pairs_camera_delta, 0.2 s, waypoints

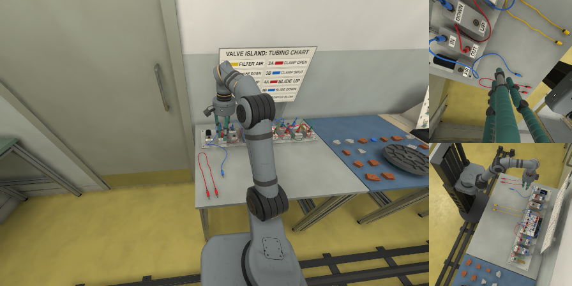R 46 -37 740, 2 77 64, 97 14 -21, 28. Base. Head -5 44. Camera 635, 0 -72 -69

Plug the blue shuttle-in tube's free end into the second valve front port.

position x=-10 y=+50 z=-6 rotation rx=-17.0 ry=+4.7 rz=-1.8 | base forward=+0 left=-1 turn_left=+0.0
